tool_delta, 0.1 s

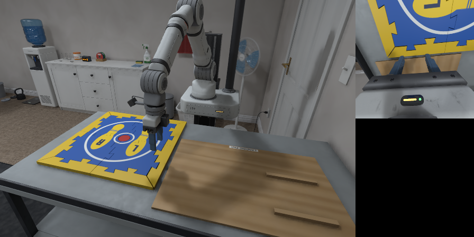R -75 393 590, -1 100 1, 27 -1 96, 56. Base. Camera 502, 0 45 89, 100 0 0

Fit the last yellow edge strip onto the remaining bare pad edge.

R484530460500500497535 B500500500
